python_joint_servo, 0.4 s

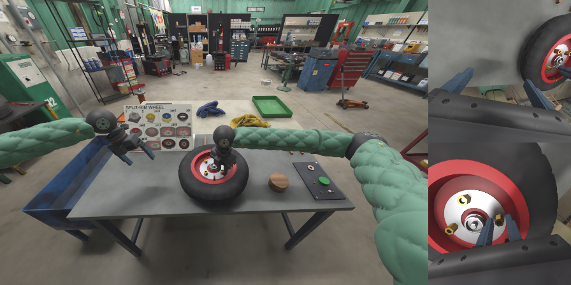R joints 75 39 -86 124 -104 92 -51, 591 -62 885, 0 0 -100, -71 -71 0, 27. L joints 74 72 -76 126 -83 76 48, 603 302 968, 0 -34 -94, -6 -94 34, 110. Torso joints 656. Base. Camera 147 -1 1427, 77 -4 -63, -5 -100 0
right.servo_j([1.301, 0.687, -1.503, 2.168, -1.810, 1.601, -0.885])
right.gripper.move(0.027)
left.servo_j([1.293, 1.262, -1.334, 2.197, -1.450, 1.320, 0.841])
left.gripper.move(0.110)
torso.move(0.656)
base.move(0.000, 0.000, 0.000)

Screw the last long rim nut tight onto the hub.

right.servo_j([1.357, 0.690, -1.566, 2.168, -1.790, 1.555, -1.792])
